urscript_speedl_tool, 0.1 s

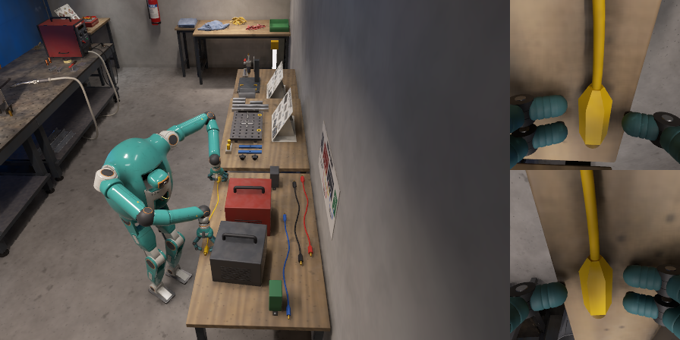R -290 1557 1325, 0 95 -31, 100 -1 -3, 41, tips 0 -29 129, 12 28 130, -12 28 130. L -269 1557 1942, 1 95 31, -100 0 4, 40, tips 0 29 129, 12 -28 131, -12 -28 131. Base. Camera 1565, -1 60 80, 100 1 0

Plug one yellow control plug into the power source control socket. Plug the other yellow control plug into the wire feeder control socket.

speedl(in_tool([0.000, 0.000, 0.000, 0.00, 0.00, 0.00]), a=5) # right
rq_move(191) # right
set_thumb([0.000, 0.000, 0.000]) # right
set_index([0.000, -0.009, 0.000]) # right
set_middle([0.000, -0.009, 0.000]) # right
speedl(in_tool([0.000, 0.000, 0.000, 0.00, 0.00, 0.00]), a=5) # left
rq_move(193) # left
set_thumb([0.000, 0.000, 0.000]) # left
set_index([0.000, 0.009, 0.000]) # left
set_middle([0.000, 0.009, 0.000]) # left
set_base([0.000, 0.000, 0.00])
